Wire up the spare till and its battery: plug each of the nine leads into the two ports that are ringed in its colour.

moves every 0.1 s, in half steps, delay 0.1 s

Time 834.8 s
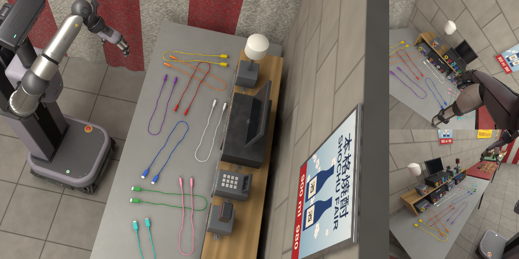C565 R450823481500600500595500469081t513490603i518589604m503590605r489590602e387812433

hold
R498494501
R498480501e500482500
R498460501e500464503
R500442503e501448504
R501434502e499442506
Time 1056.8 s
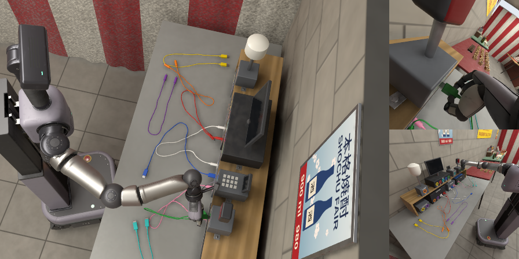C565 R537899337530595496482502402005t513526590i515549592m505538552r491537547e454866349

R511498505
hold
hold
R511498505
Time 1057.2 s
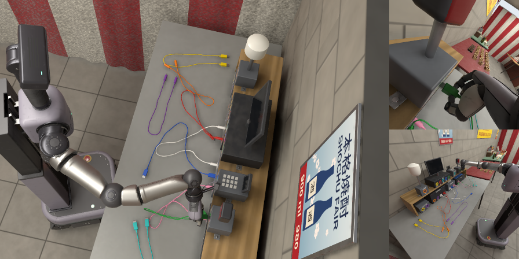C565 R537899337530595496482502402004t513527590i515550592m505538552r491537547e455866349

hold
hold
hold
hold
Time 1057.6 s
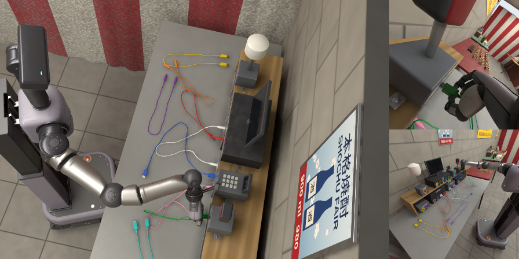C565 R538899337530595496482502402004t512527590i515550592m505538552r491537547e455866349

hold
R504498505
R495498506
R489498505
R484498505
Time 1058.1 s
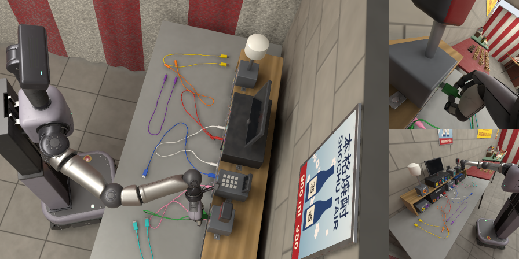C565 R537899337530595496482502402004t513527590i515550592m505538552r491537547e454866349

hold
Rt504523483i505477483
Rt504520487i504481488m500501499r500500499
R496498501t503516490i503485491m500501498
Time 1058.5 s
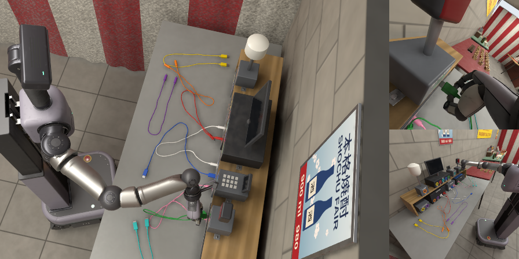C565 R536898338530595496483501401004t515527591i515549592m505538552r491537547e453866347

Rt502513492i503487493m500501499
hold
hold
hold
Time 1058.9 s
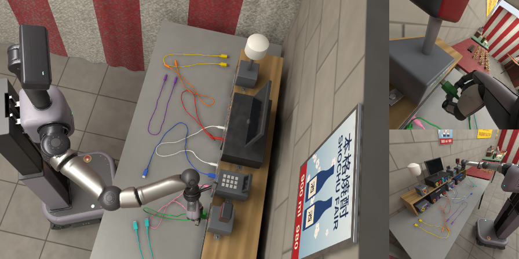C565 R536899338530595496483501401005t518526590i515549592m505539551r491537546e453866346

Rm500499501r500500501
hold
hold
hold
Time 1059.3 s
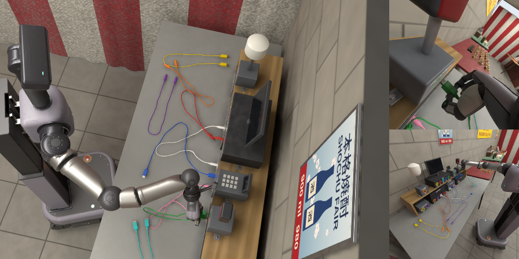C565 R535899338530595496483501401005t518526590i515549592m505538552r491537547e453866346

R498498501494490505500
R500500500488482511500e498506501
R503500500485478513500t499514493
R507500500487482512500
R510498500490488507500
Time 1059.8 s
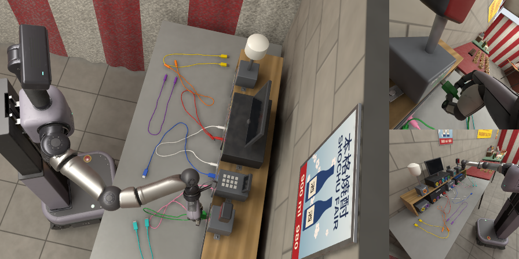C565 R536899337526596494490497401005t518526590i515549592m505538552r491537547e453866346

R511498502
R508498501
hold
Rt501517491i504484490
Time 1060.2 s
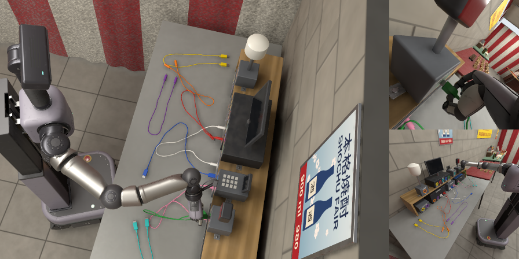C565 R537899337523597491495492400005t516526590i515549592m505538552r491537547e454866348

Rt502519489i504482488
Rt503522486i505480485
Rt503524484i505478483
Rt504526482i506476481
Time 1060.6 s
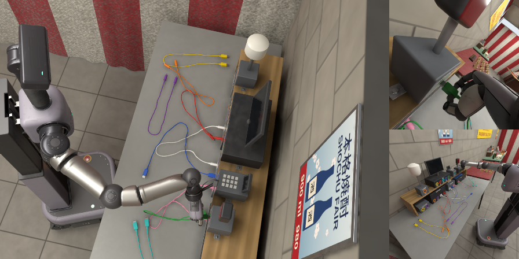C565 R537899337523597491495492400005t515526590i515549592m505538552r491537547e454866348

Rt504527480i506475480
hold
Rt504526481
hold
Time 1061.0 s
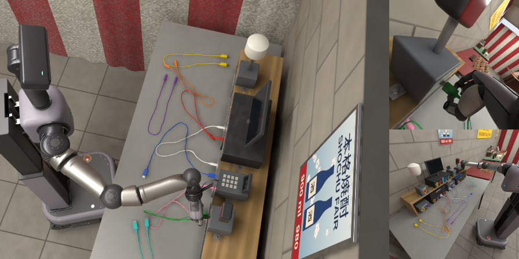C565 R537899337523597491495492400004t515527590i515549591m505538552r491537547e454866348

R500496503
R491498504
R482498503
R482498503
Rt502522485i505477484
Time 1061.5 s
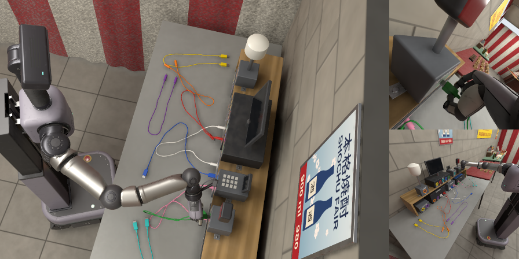C565 R536899337523597491495492400004t516527590i515549592m505538552r491537547e453866346

Rt501519488i504481487m500501499r500500499
Rt501515492i503484491
R497498502t501512494i503486492
hold
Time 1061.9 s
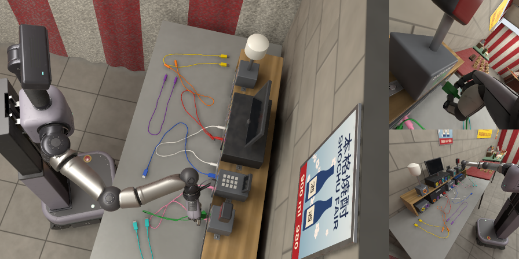C565 R535899337523597491495492400005t516527590i515550593m505539551r491537546e452867346

hold
Rt501513493m500499501r500500501
R498498501501502502500
R503496500501512504500
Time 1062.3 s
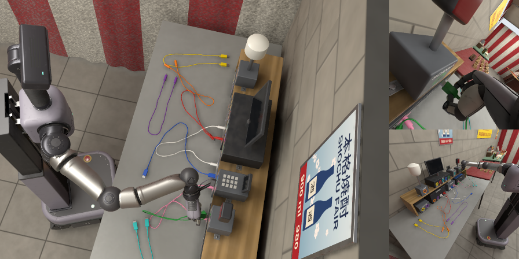C565 R535899337523597491495492400005t516526590i515549592m505539551r491537546e452867346

R508496501500522510500
R514496502499522508500
R518496504
R512496503
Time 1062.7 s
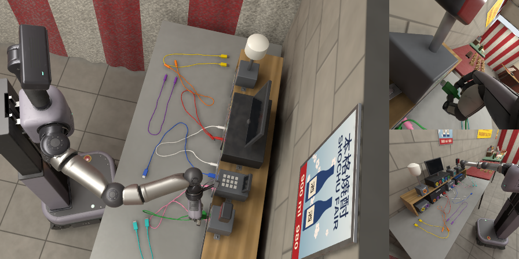C565 R536899337519598490487492401005t516526590i515549592m505538552r491537547e456866351

hold
Rt502516492i504483489
Rt503518490i505481486
Rt503521488i505479484
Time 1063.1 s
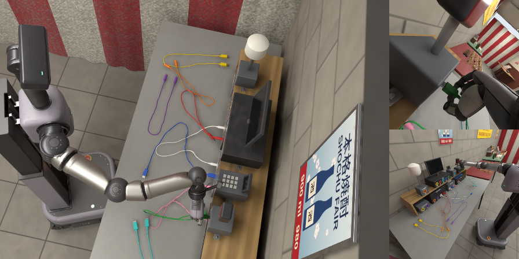C565 R537899337518598489484492402005t514526590i515550592m505538552r491537547e458865354

Rt504523486i506477482
Rt505525484i507476479
Rt505526483i507475478
R505498504
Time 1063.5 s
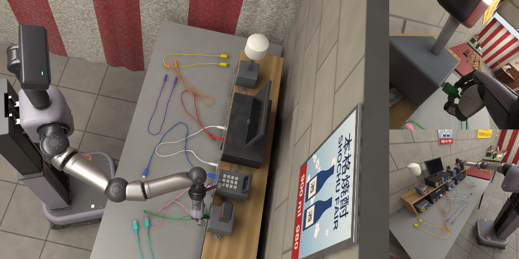C565 R537899337518598489484492402004t514527589i515549592m505538552r491537547e458865354

R508498504
R511498505
hold
hold
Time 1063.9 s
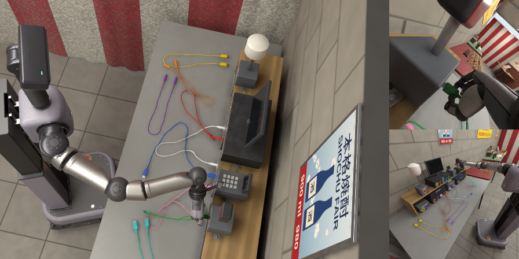C565 R537899337518598489484492402004t513528589i515550592m505538552r491537547e459865355

hold
hold
R494498505
R481498504
R480498503
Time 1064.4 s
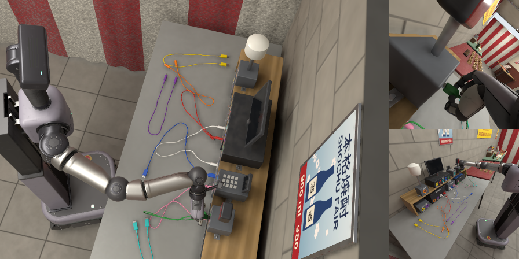C565 R537898337518598489484492402004t513528589i515550592m505538552r491537547e459865354

Rt505524485i506476479
Rt504520488i505478483r500500499
Rt503516492i504482487m500501499
Rt502512495i503486491
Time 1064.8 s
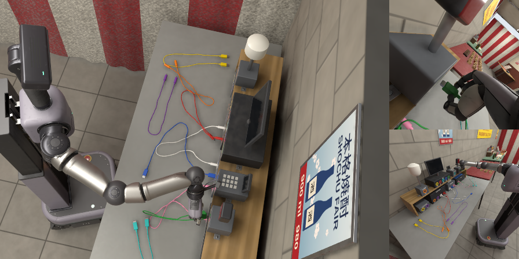C565 R535899337518598489484492402004t515527589i515549592m505538552r491537547e456865351

Rt502511495
R500498503501500502500t502512495m500500501
R504498502502504506500
R510500503501508509500
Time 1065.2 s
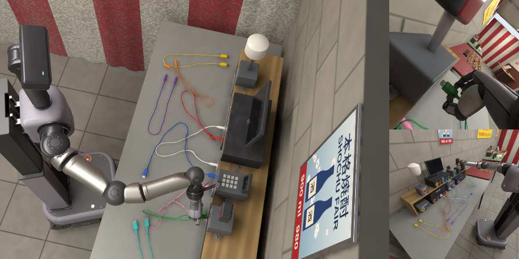C565 R535899337518598489484492402006t516526590i515549592m505539551r491537546e456865351

R514500502501510509500
R515498504
hold
Rt501515493i503485490m500499500r500500501
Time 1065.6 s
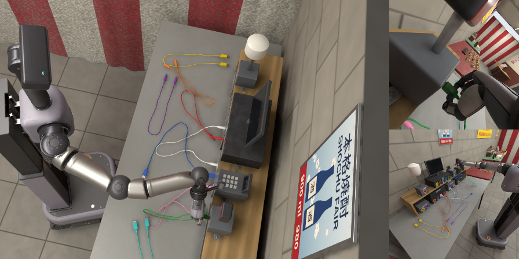C565 R537899337513599490481492402006t516526590i515549592m505539552r491537546e460864357

Rt502518491i504483488
Rt503520489i505481486
Rt503523486i505479483
Rt504525484i506477481
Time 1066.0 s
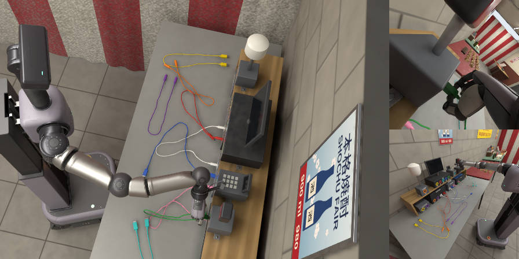C565 R537899337513599490480492402005t515526590i515549592m505538552r491537547e461864358

Rt504527482i507476478
R504498502
R508498504
R515496507
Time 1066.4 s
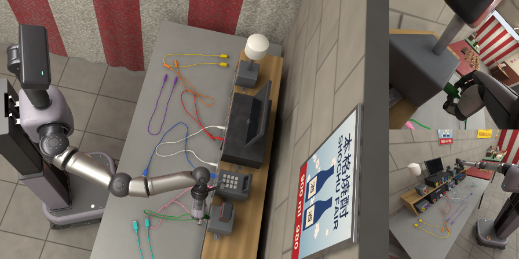C565 R537899337513599490480492402004t515527590i515549591m505538552r491537547e461864358

R520496507
R524496510
hold
hold
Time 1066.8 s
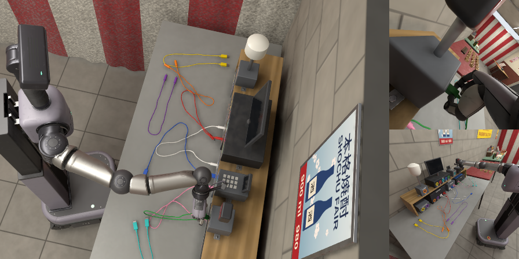C565 R538898337512599490479492403004t514528590i515550592m505538552r491537547e463863362

R519500509
hold
hold
hold
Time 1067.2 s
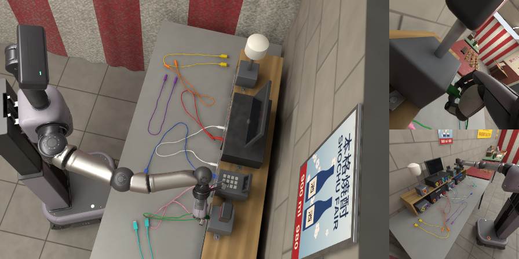C565 R539898337512599489479492403003t513528590i515550592m505538552r491537547e463863363

R519502506
R520504503
R521502505509496499500
R519498509515496497500
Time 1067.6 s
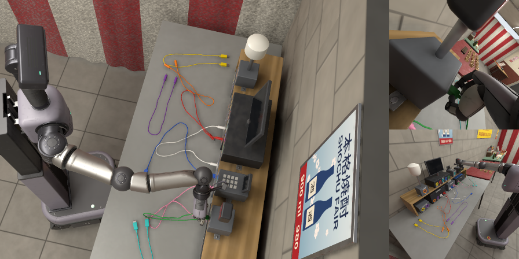C565 R539899337513599490479492403003t512528590i515551592m505538552r491537547e463863364

R517496510515496497500
hold
R513498511496496501500
R512500506484498502500
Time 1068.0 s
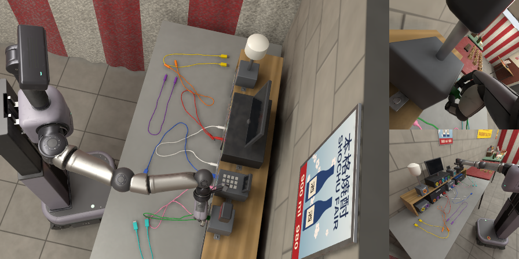C565 R540899337514599496479498402003t512528590i515550592m505538552r491537547e463862363

R512502503476498505500
R511504502475498503500
R511504502481498504500
hold
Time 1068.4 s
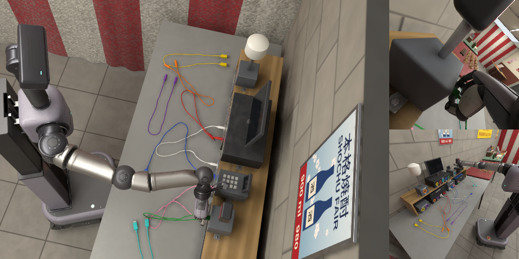C565 R540899337512598485480488403003t513528589i515550592m505538552r491537547e464863365

R511500505503498500500
R512498506513498498500
R512496506515498497500
hold
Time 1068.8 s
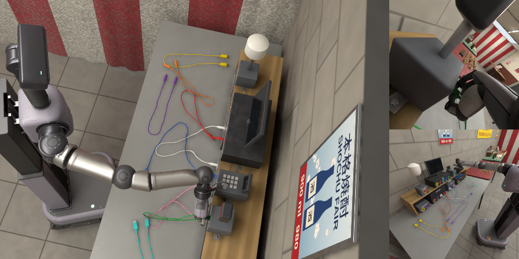C565 R540899337512598486479489403003t513528589i515550592m505538552r491537547e464863365

hold
hold
hold
R504498505
R495498504
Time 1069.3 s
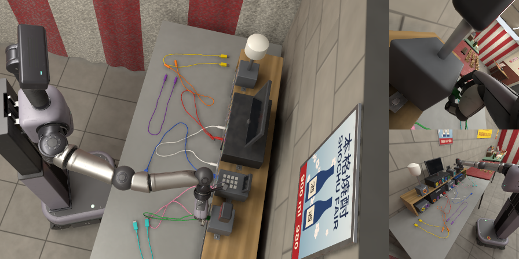C565 R540899337512599489479492403003t513528590i515550592m505538552r491537547e464862364

R494498502
hold
hold
hold
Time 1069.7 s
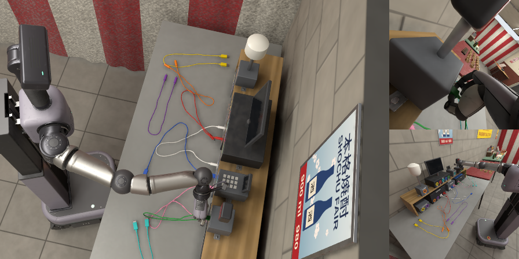C565 R539899337513599489480492402003t514528590i515550592m505538552r491537547e462863361

Rt504525482i507474479
hold
Rt503520488i505479486
Rt501507497i501491496
Rt500499500i500501500
Rt501498500i500502500
Rt501497499i500503499
Rt501496500i500503499
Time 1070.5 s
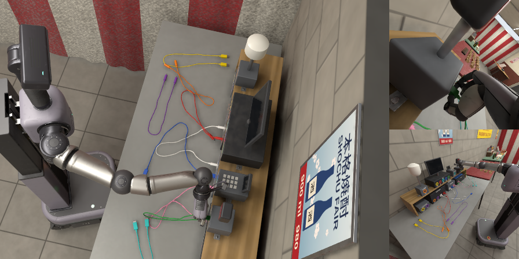C565 R539899337513599489480492402006t514526590i515552592m505538552r491537547e462863361

Rt499492500i499508499m500499504r500499503
Rt499495501i499507500m500500505r500499504
Ri499504500m500501506r501497506
Rm500500505r501498506
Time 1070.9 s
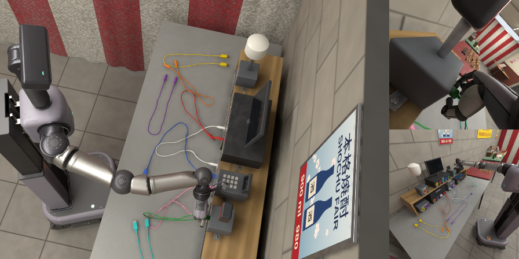C565 R539899337513599489480492402016t514519590i514559591m505537555r491536549e462863361

R497498502500500497500m500500504
R490498503500498480500m500499504e475524452
R482498503502498462500e449534416
R474498502503498446500e431534395
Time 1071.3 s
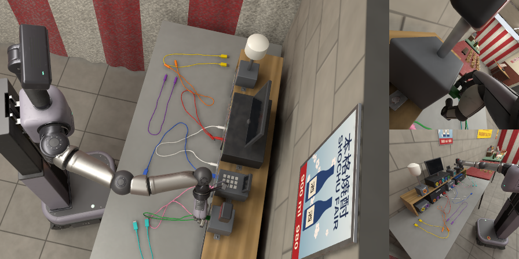C565 R539899337515598489480492402017t514519590i514560591m505537561r492534555e461864359

R471496501502500439500
R475496506503500450500
R483496507
hold
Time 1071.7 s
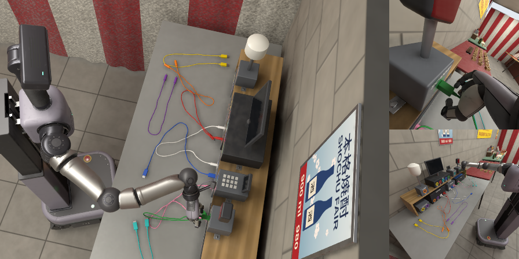C565 R537899337542590490479498402017t513519590i514560591m505537562r492534555e450868344

hold
hold
hold
R491510501
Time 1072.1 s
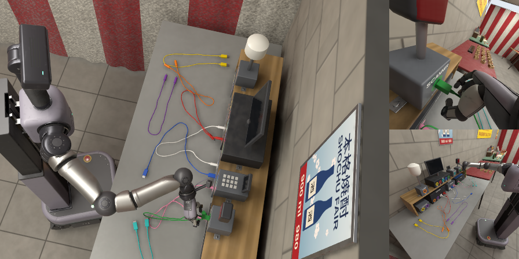C565 R536899338547588491480500402017t513519590i514560591m505537562r492534555e448869342

R485520503t501504500i501496500
R485520503t501505500i501495500
hold
Ri500495500
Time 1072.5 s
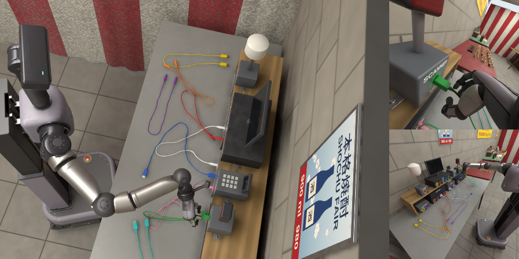C565 R535901338547588491480500402012t514522590i515556591m505537562r492534555e447869341

Ri500495500
Rt500501500i500495500
Rt500502500i501495500
Rt500503500i501495500
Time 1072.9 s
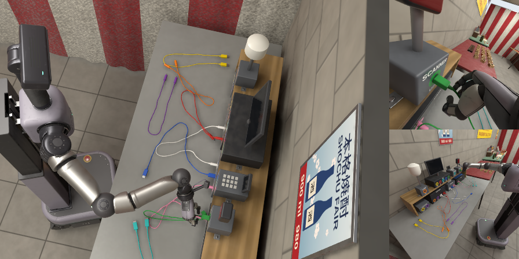C565 R534902338547588491480500402007t514525590i515551592m505537562r492534555e447869341

Rt500504500i501495500
Ri500495500
Rt500503500i500495500
Rt500504500i500495499
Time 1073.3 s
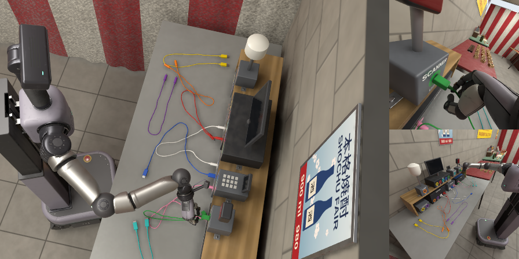C565 R534902338547588491480500402000t515529591i516544592m505537562r492534555e447869341

Rt500504500i501495499
Rt500504500i501496499
R495500504t500505500
R479510508498504501500
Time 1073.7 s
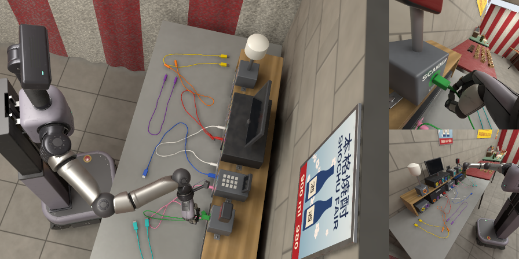C565 R534902338547588491480500402000t514531591i517541592m505537562r492534555e447869341

R459520515498508501500t500506499
R439532522500512500500t500506499
R428536527500514500500t501506499i500497498
R425540533500516500500t501507499
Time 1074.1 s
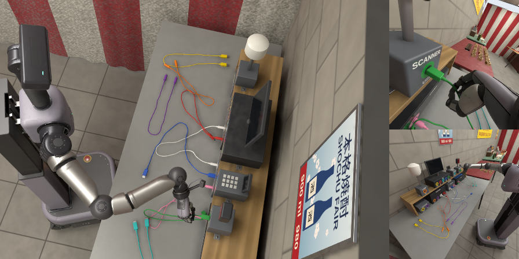C565 R527906341547588488475500403000t514534592i516542593m505537562r492534555e444870338

R424540538500518500500t501503498i500498498
R427538546500520500500t501506496i501495496m500500499e489520495
R430536556500520500500t502508494i502492494m500500497r500500498e497522502
R435534567500522500500t502510494i502490494e509518513
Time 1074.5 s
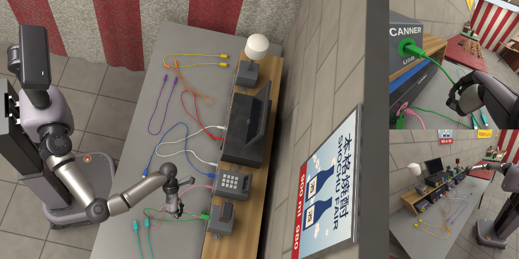C565 R517912346546587484466500406000t514535592i516543592m505537562r492534555e441871336

R439532579500522500500m500500497r500500497e525496521
R442532587500522500500m500500497e537474527
R445530587498522501500i502491494r500500498e548454535
R445528587498524501500m500500497r500500498e553448543
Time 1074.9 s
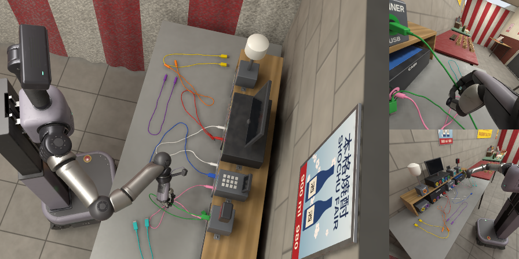C565 R508917358544587479456501410000t514535591i516542592m506537558r492534552e444872339

R444528583498524501500r500500498e553452548
R444528583498526501500m500500497r500500498e549466553
R444528583500524500500r500500498e547474557
R444528586500524500500m500500498r500501498e544488560
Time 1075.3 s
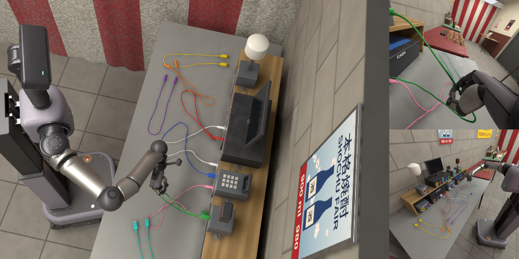C565 R500922371541587473445500417000t514535591i516542592m506537555r492534550e452865346

R445528587500524500500m500501498e542498564
R445528587500524500500e541498569
R445528587501524502500r499501499e539494573
R449526579500522500500e535488571
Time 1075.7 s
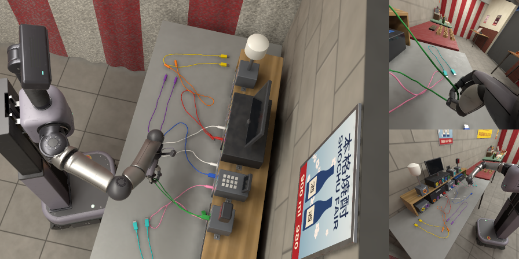C565 R492927385537587468435500424000t514535591i516542592m506538553r492535548e459864355

R455522570500520500500e528492566
R468516548r500501499e519494546
hold
hold
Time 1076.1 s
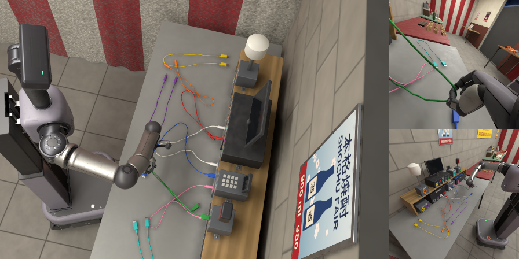C565 R485930394534587465428500431000t514535591i516542592m506538553r491536547e464862365

hold
hold
R498498504
hold
R496498505
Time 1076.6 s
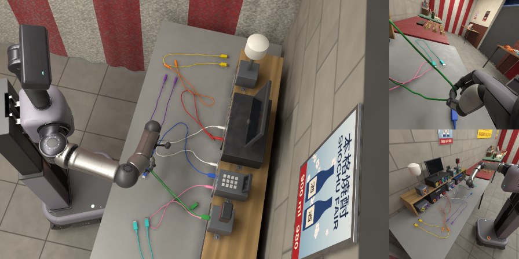C565 R485931395533587465427500431000t514535591i516542592m506538553r491536546e465862367

R490502520e506496518
R481506539e512488536
R473510554e517484557
R468512565e517484567
